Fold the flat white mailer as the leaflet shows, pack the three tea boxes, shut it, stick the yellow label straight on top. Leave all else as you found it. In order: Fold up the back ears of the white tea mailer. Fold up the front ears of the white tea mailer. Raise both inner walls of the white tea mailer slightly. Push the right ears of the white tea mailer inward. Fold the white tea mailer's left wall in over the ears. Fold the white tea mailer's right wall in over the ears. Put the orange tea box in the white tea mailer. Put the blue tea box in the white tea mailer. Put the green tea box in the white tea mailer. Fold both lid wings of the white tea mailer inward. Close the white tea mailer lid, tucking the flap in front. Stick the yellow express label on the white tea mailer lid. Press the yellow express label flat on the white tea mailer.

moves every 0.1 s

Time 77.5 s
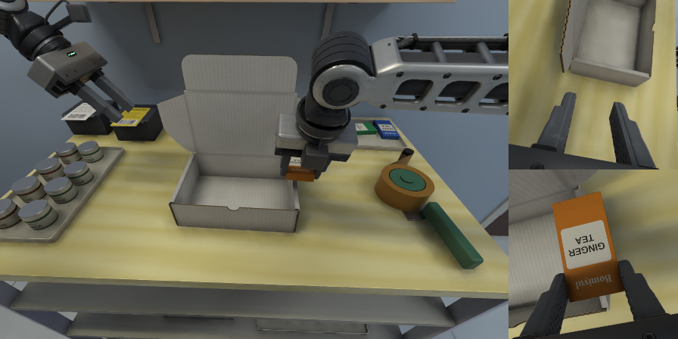C541 R517574329498595531599506491051e591520293 L436554352561579494492499400036e391524285 E500541

R437500503
R438500504
R438501504e440498514
R437502504e438500509
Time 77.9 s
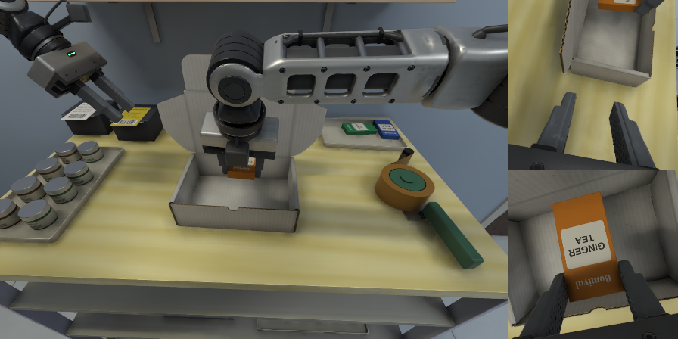C542 R489574331498595531599505490051e565519303 L436554352561579494492499400036e391524285 E500541

R444512504e444508505
R457531505e457517502
R474543507e473523501
R490545506e489523501
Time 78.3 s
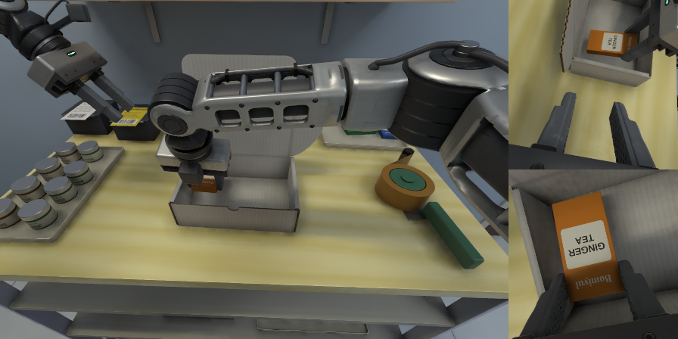C542 R473587333498595531599506491051e546525304 L436554352561579494492499400036e391524285 E500541

R499538503
R501526500
R500517498
R500513497
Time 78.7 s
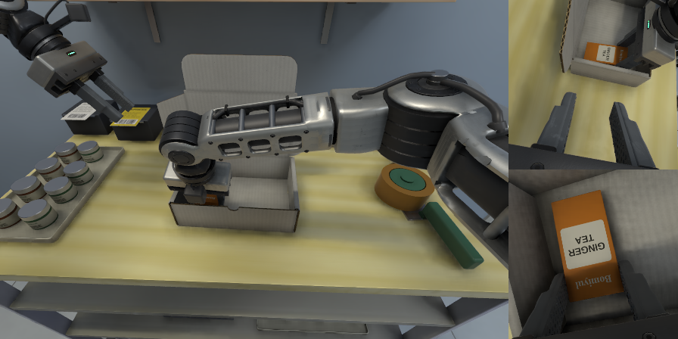C541 R473598333497595531599506491051e545531305 L436553352561579494492499400036e391524285 E500541

R500511497
R500506498
hold
hold
R501501500499501500508
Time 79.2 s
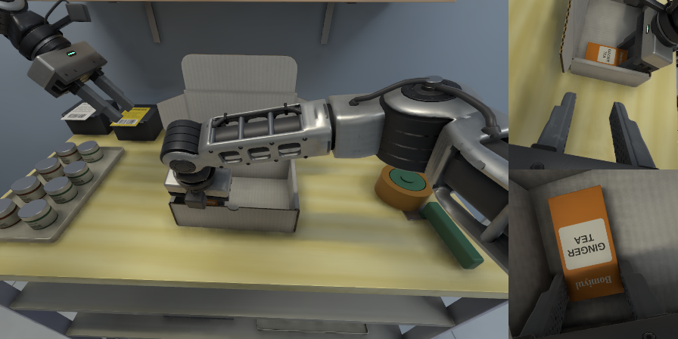C541 R473600332497595532599506491051e544533304 L436554352561579494492499400036e391524285 E500541

hold
R500499500
hold
hold
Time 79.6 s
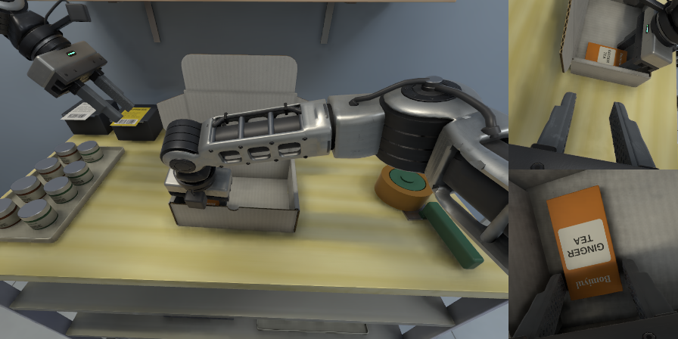C541 R473600332498595531599506490059e544533304 L436554352561579494492499400036e391524285 E500541

R500499500
R500495500
R501478500
R503459500
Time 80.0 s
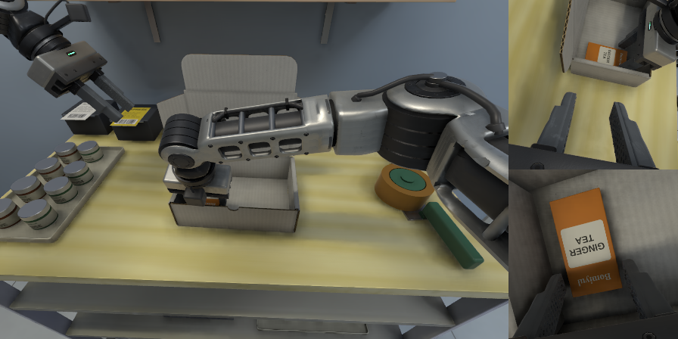C542 R473596332497595531599506490059e545531304 L436554352561579494492499400036e391524285 E500541

R509448501
R518448501
R535463501e536477498
R551480502e551485496
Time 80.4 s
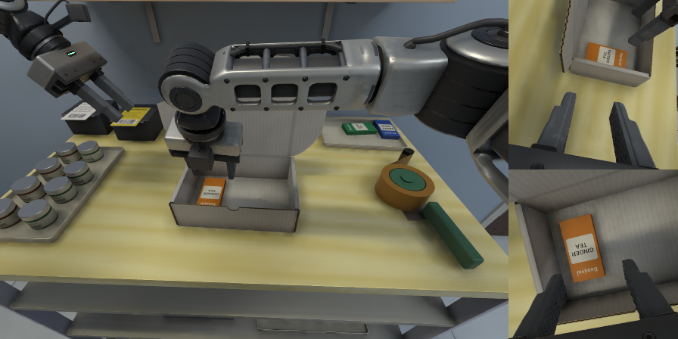C541 R482576333497595531599506490059e555520304 L436554352561579494492499400036e391524285 E500541

R560492503
R561498503
R561500502
R562500502
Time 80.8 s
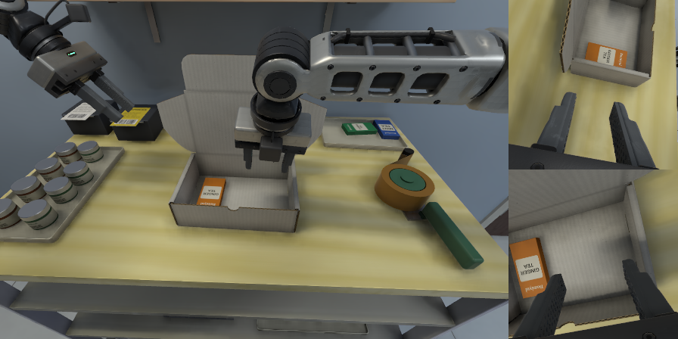C541 R508573333497595531599506490059e580520299 L436554352561579494492499400036e391524285 E500541

R562500502e553501474
R561500503500500500491
R560499503501500499500
R561499503502500499492
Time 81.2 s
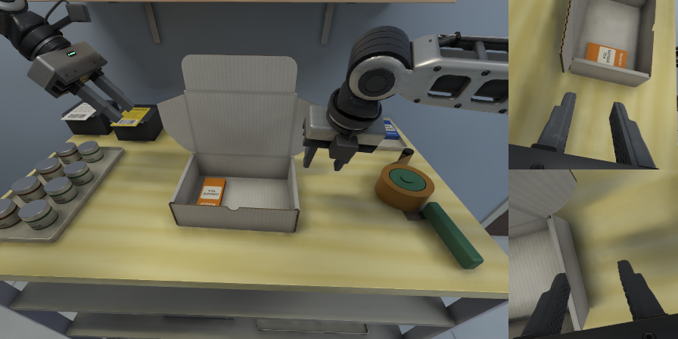C541 R535573334497595532599506490050e602521286 L436554352561579494492499400036e391524285 E500541

R561500506506501498500
R559500512510502498492
R552501524511502498500
R546502536511502497493e511504484
